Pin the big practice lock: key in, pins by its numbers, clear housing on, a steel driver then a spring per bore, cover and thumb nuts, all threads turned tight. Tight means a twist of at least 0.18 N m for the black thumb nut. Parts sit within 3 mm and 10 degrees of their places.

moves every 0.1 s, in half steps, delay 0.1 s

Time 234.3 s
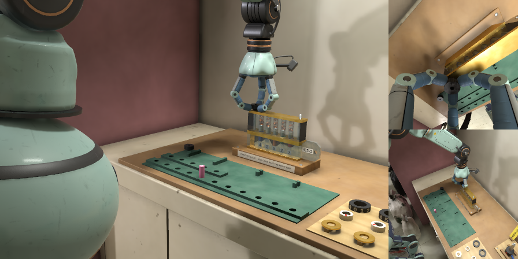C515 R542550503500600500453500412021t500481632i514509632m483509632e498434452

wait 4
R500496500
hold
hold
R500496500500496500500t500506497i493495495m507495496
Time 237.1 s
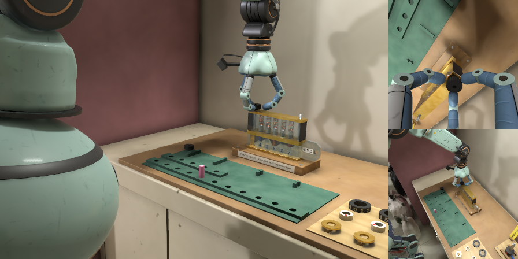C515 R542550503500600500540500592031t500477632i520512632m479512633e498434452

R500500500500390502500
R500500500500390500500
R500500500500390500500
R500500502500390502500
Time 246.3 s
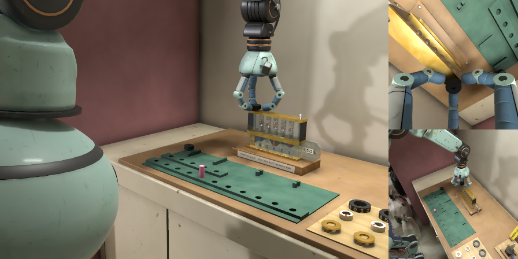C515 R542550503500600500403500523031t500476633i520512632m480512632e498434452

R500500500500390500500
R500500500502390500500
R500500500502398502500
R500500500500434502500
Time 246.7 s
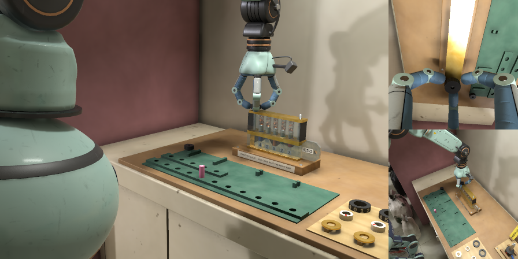C515 R542550503500600500416500446031t500476633i520512632m480512632e498433451

hold
hold
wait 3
R500502500
hold
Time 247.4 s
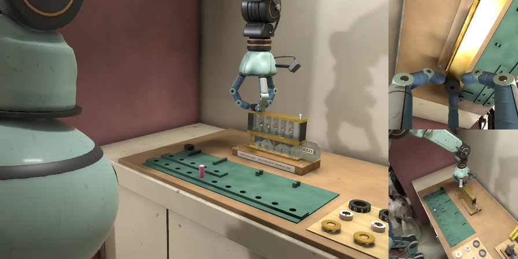C515 R542550503500600500422500438031t500476633i520512632m480512632e498434452

hold
hold
R500500500500504498500t500505500i496498500m504497500
R500500500500510498500
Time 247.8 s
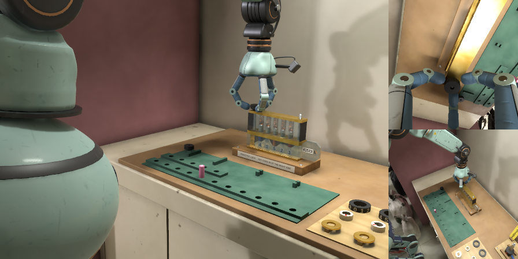C515 R542550503500600500421500439029t500477633i519511632m480512632e498434452

R500500500500516500500t500505500i496497500m504497500
R500500500500526500500t500499500i496497500m499500500
R502500500500558500500i496497500
R500500500500590500500t500503497i496498497m506496496
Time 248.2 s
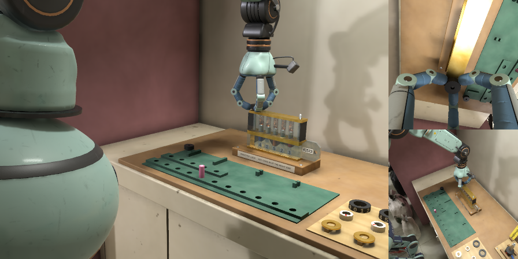C515 R542550503500600500408500461024t500479633i516508633m481511633e498434452

R500500500500604500500t500511493i487493490m516491490
R500500502500608498500t500517488i479489481m524486481
R502498500500610498500t500518487i476488478m525484477
R502498500500612500500t500517488m523483478
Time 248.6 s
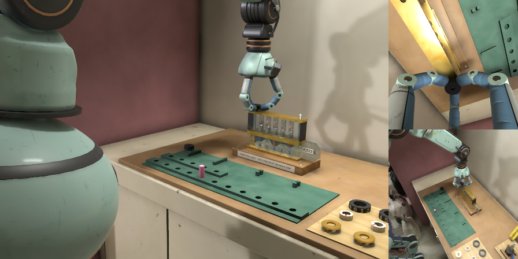C515 R541551503501600500407500538019t500483631i515505631m486513631e498434452

R502496500500612500500t500517489i476491480m521481479
R504496500500610498500m520480480
R504496500500610498500
R504496500500608500500
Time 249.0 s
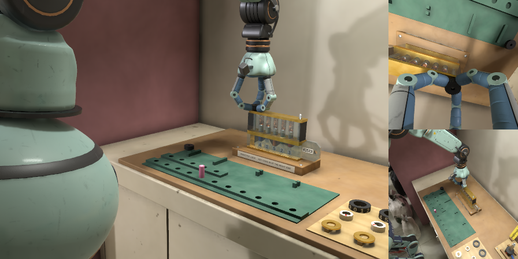C515 R541550504501600500465500594019t500483631i515505631m487514631e498434452

R504498498500610500500i475492480m519479481
R504498498500610500500
R504496498500610500500t500517488m518478481
R506496496500612500500
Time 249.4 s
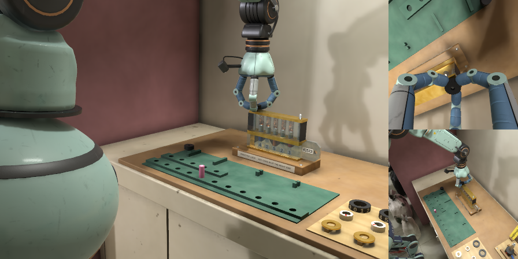C515 R541550504500600500544500590019t500483631i515505631m487514631e498434452

R504498496500610500500
R504498494500608498500
R504498494500610498500i474493479
R504498494500612500500
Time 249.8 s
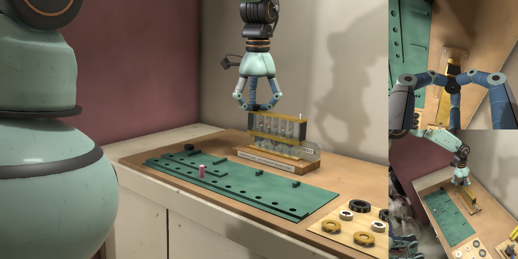C515 R541550504501600499596499530019t500483631i515505631m486512631e498434452

R502498494502612500500m518478480
R502498494500610498500
R500498492500610498500
R500498494500610500500
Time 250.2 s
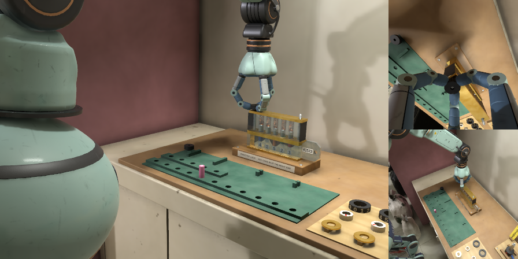C515 R542550504501600500587499450019t500482632i515505631m485511631e498434452

R500498494500612500500t500518487i475494480
R498498494500604498500
R498498494500564498500
hold
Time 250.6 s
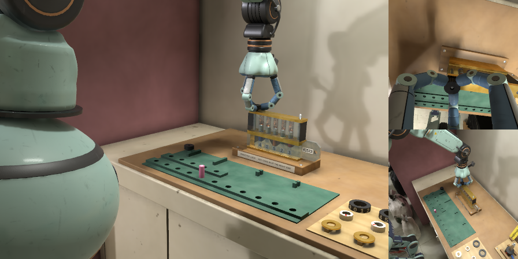C515 R542550504500600500535500406019t500482632i514505631m484510631e498434452

R498498496500504500500
hold
hold
R496498496500530500500
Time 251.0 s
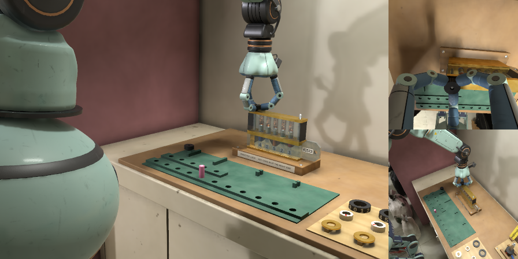C515 R542550504500600500533500406019t500482632i514505631m484510631e498434452

R496498496500562498500
R498498496500576498500
R498496498500576500500
R498496498500576500500
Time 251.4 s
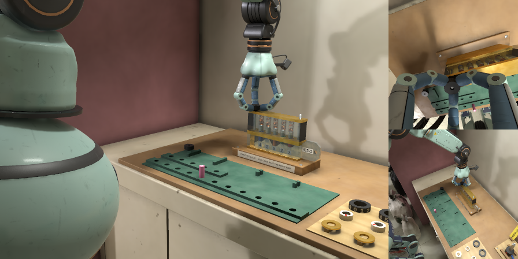C515 R542550504500600500483500401019t500482632i514505631m484510632e498434452

R498498498500572498500
R498498500498546498500t500518486i475495480
hold
R498496498500504500500
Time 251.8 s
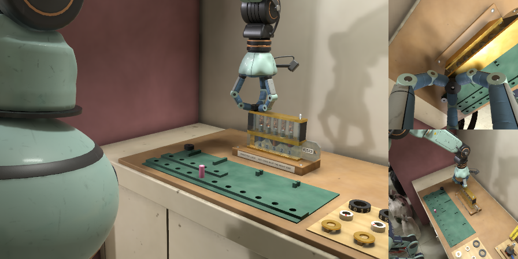C515 R542551504500600500452500412019t500483631i515504631m483508631e498434452

hold
Rt501517488i473496480m523484480
hold
Rt500513491i478494484m518487486
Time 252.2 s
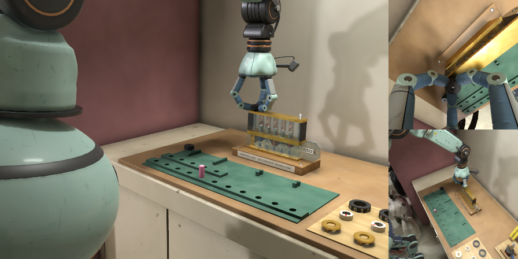C515 R542550504500600500452500412019t500483631i516504631m483507632e498434452

Rt500505497i492498496m507495496
Rt500499500i500501500m499500500
R500498498t500497500i502502500m497501500
Rt500496499i503503499m496501500
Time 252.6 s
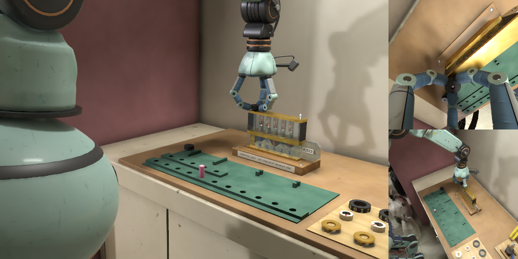C515 R542550504500600500451500413024t500480632i518504632m481509632e498434452

Rt500493500i506507499m494504500
Rt500494500i505508500m496504500
Rt500497501i503506501m499503500
hold
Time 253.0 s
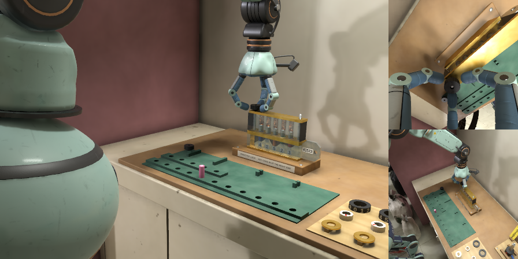C515 R542550503500600500451500413037t500473632i523512632m477512632e498434452

hold
hold
hold
hold
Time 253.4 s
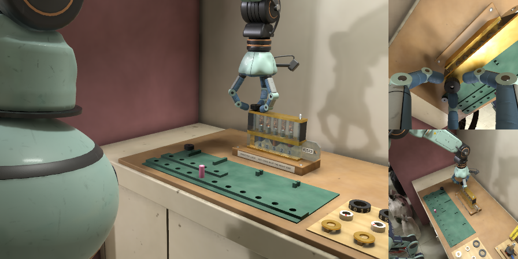C515 R542550503500600500451500413036t500474633i523513632m477513632e498434452

R500478500
R496456500500496500500
R488452504500474500500
R476460506500450502500
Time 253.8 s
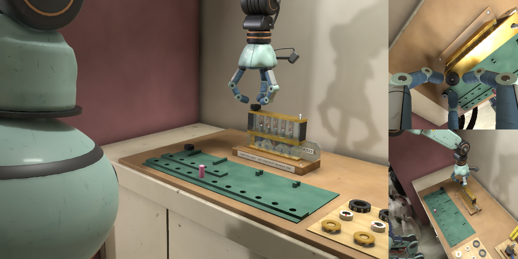C515 R541543504501600500458500409036t500474633i523513632m477513632e496429450

R462478507500430502500
R452496509500416500500
R448512511500408500500
R450520511500408502500
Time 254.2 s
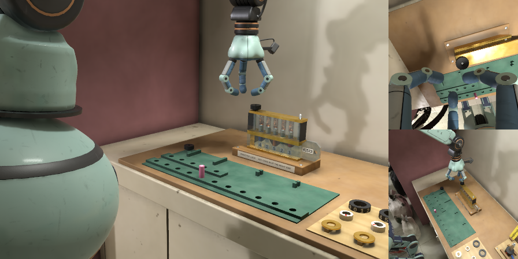C515 R531541505501600500517500401036t500474633i523513632m477513632e491426450

R454528509500408502500
R454532509500406502500
R454532509500406502500
R456532509500408502500
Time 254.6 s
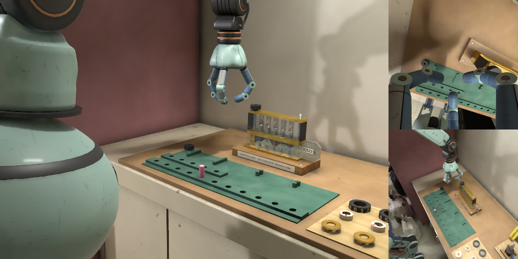C515 R521548507500600500576500435036t500474633i523513632m477513632e488427453

R458534509502408502500
R458538507502406502500
R460538507500406500500
R460538507500408500500
